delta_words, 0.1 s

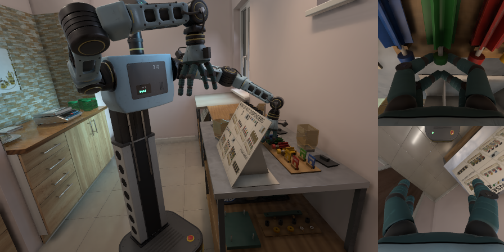R 25 84 663, 0 100 0, 68 0 73, 112, tips 19 -66 131, 19 66 131, -19 66 131, -19 -66 131. L 393 455 1034, -24 97 0, 2 0 -100, 17, tips 19 16 130, 19 -18 130, -19 -5 126, -19 5 126. Base. Camera 494, -3 30 95, 100 9 0

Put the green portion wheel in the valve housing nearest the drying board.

Ri500500500m500500500r500500500 L up 10 close 15t500480491i500533482m500519488r500481488 B500500500
